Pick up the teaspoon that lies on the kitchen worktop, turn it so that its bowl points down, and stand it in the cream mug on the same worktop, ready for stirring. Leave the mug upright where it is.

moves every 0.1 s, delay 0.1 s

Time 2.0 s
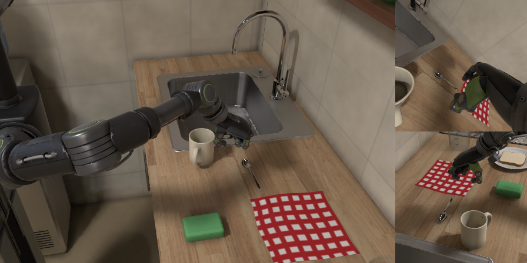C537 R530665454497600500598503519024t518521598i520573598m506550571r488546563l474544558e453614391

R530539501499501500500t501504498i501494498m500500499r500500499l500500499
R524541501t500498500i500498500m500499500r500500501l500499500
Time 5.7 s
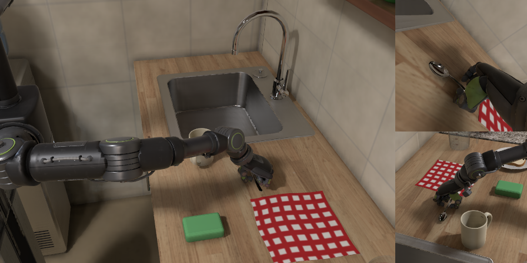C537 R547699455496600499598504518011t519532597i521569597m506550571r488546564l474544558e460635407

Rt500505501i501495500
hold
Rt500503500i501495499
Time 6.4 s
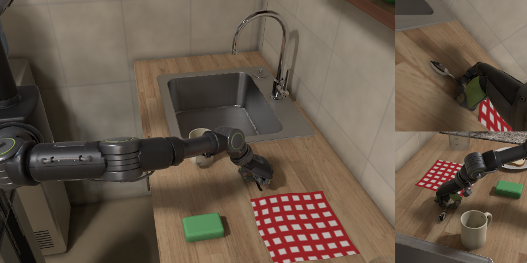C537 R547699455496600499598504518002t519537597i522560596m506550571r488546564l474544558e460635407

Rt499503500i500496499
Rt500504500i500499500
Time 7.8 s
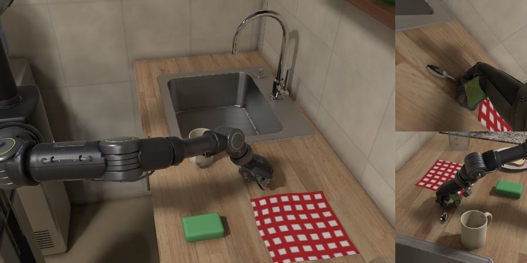C537 R547698455496600499598505518000t518540596i522557595m506550564r488546558l475544553e460634407

R498478500t503507496m500500498r500500498l500501499
R499471500t502505498i501495497r500501498
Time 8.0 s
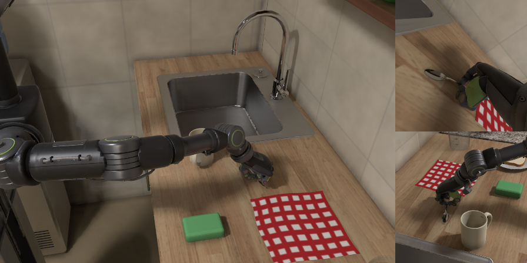C537 R546696455496600499598504518000t518540596i522557595m506550563r488546557l475544552e460633406

R499464501t502501499i501497498m500501500r500501499
R499458501m500500502r500501501l500500501
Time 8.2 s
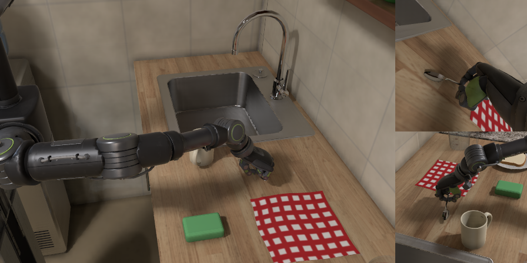C537 R546690455496600499598504518000t518540596i522557596m506550561r488547556l475545551e460630406

R499455501
R499458500m500499503r500500502l500500502
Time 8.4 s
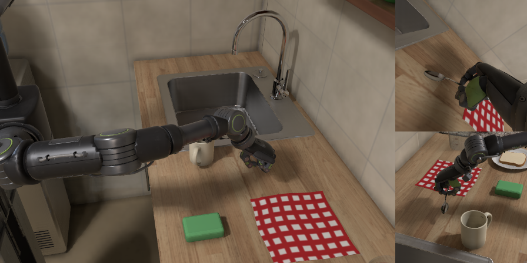C537 R546682455496600499598504518000t519539596i523557595m506550562r488547556l475545552e459627405

R498468501t501503499l500500502
Rm500500502
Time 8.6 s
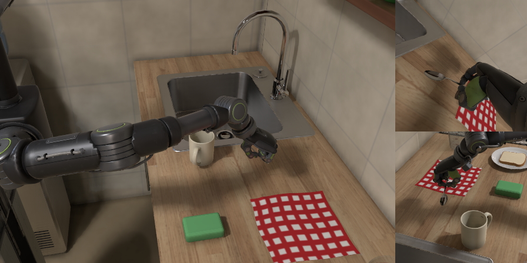C537 R546672455496600499598504518000t519539596i523557595m506550564r488547558l474545553e458623406

R499496501r500500501
hold
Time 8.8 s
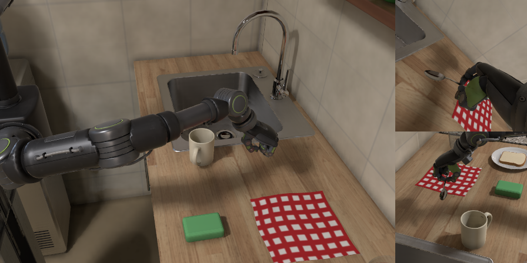C537 R546669455496600499598504518000t519539596i523557595m506550565r488547558l474545554e458623406

R499499501
R498497501
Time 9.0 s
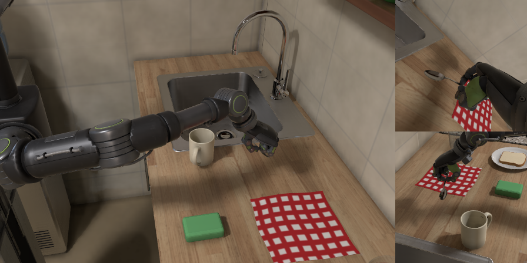C537 R547670455496600499598504518000t519539596i523557595m506550566r488547559l474545554e458623406

R495492503497499498500
R490485506493499496500
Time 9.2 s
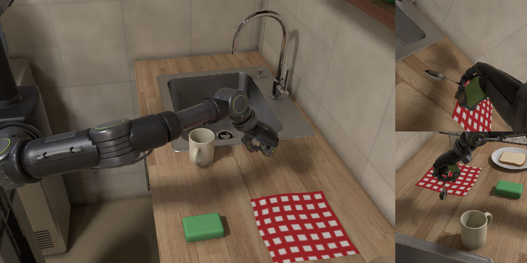C537 R546670455496600499598504518000t519539596i523557595m506550566r488547559l474545554e458623406

R484477511488498494500
R479471514484497492500
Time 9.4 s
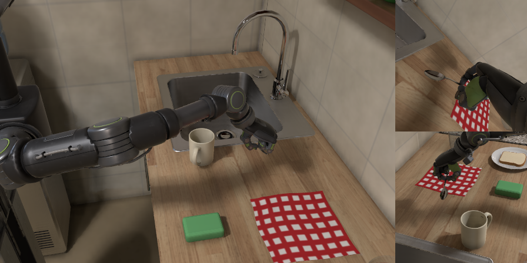C537 R545667456498600495598503519000t519539596i523557595m506550566r488547559l474545554e457621406

R475470517482496492500
R474472517482496492500
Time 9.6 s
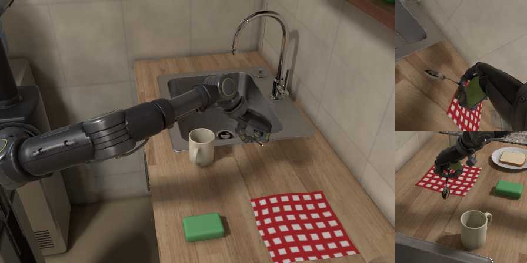C537 R541662458504599485598499521000t519539596i523557595m506550566r488547559l474545554e456616406

R474476517482496492500
R474479517483496491500
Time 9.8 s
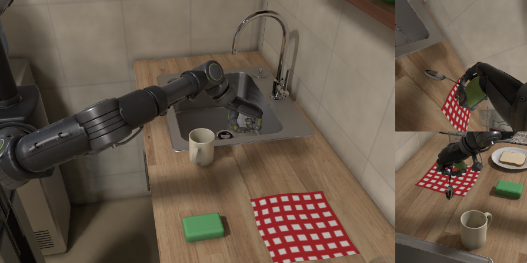C537 R535654462513594470597495525000t519539596i523557595m506550566r488547559l474545554e452608410

R474482517483497491500
R473484517482497492500
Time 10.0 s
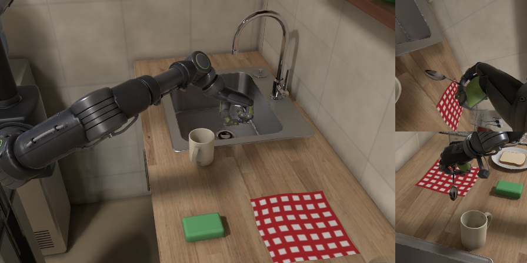C537 R531651464518591462596492527000t519539596i523557595m506550566r488547559l474545554e451606411

R474487517482497492500
R475489517483496492500
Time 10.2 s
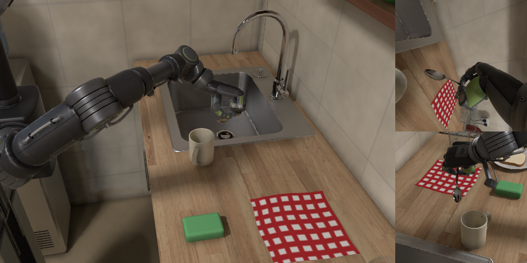C537 R526648467525584451595489530000t519539596i523557595m506550566r488547559l474545554e448603414

R476492515483496492500
R477494514482497492500
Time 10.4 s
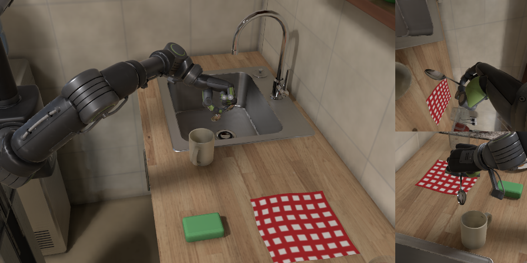C537 R521645470531576443593487534000t519539596i523557595m506550566r488547559l474545554e446601418

R479497513482497491500
R481500513483497491500
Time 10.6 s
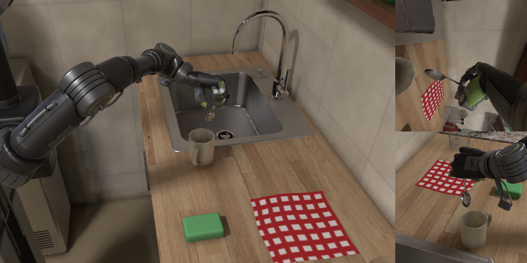C537 R517644472537566434591486538000t519539596i523557595m506550566r488547559l474545554e443599422

R484502510484497492500
R486503508486497493500
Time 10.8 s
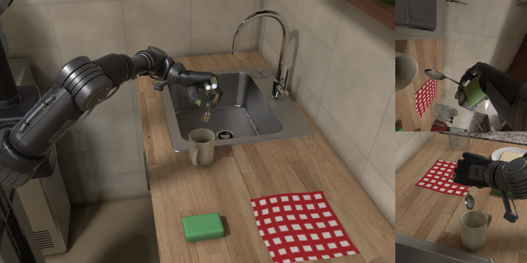C537 R513644475543555428589485542000t519539596i523557595m506550566r488547559l474545554e441598427

R489503506490498495500
R492504505493498497500
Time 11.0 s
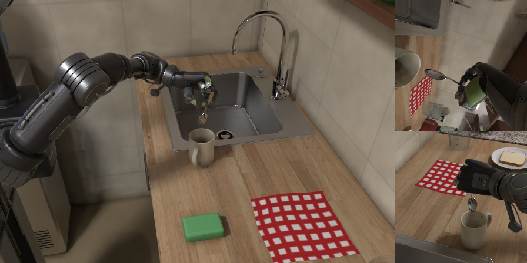C537 R510644476548543424587484546000t519539596i523557595m506550566r488547559l474545554e439598431

R495503502
hold
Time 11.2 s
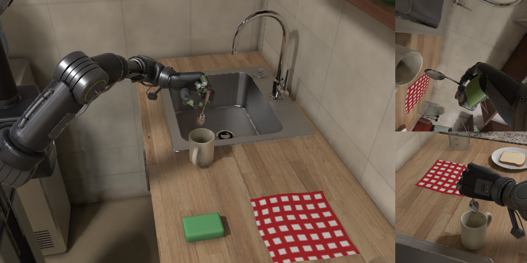C537 R509645477550539423587484548000t519539596i523557595m506550566r488547559l474545554e438599432

R499499500
hold
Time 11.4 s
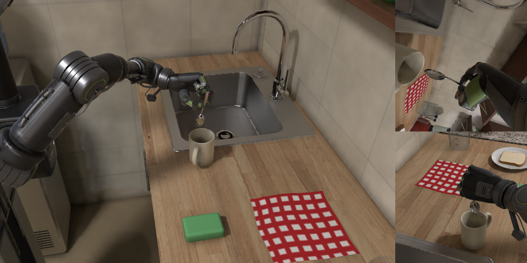C537 R508645477550538422586485548000t519539596i523557595m506550566r488547559l474545554e438599432

hold
R500508500499500500500
